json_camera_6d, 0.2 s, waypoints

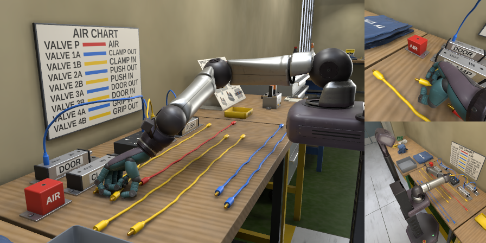R -161 189 783, -9 96 -25, -98 -4 21, 14, tips 17 26 107, 17 68 108, 7 43 74, -10 40 66, -21 39 60. Base. Camera 366, -2 -97 -24
{"arm": {"position": [-0.161, 0.189, 0.783], "rotation": [-0.198, -0.260, -0.945, -0.976, -0.037, 0.215], "gripper": 0.014, "thumb": [0.017, 0.026, 0.107], "index": [0.017, 0.068, 0.108], "middle": [0.007, 0.043, 0.074], "ring": [-0.010, 0.040, 0.066], "little": [-0.021, 0.039, 0.060]}, "base": [0.000, 0.000, 0.000]}

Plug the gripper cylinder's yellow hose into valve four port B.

{"arm": {"position": [-0.161, 0.191, 0.783], "rotation": [-0.191, -0.260, -0.947, -0.977, -0.037, 0.208], "gripper": 0.015, "thumb": [0.017, 0.026, 0.107], "index": [0.017, 0.068, 0.108], "middle": [0.007, 0.043, 0.074], "ring": [-0.010, 0.040, 0.066], "little": [-0.021, 0.039, 0.060]}, "base": [0.000, 0.000, 0.000]}
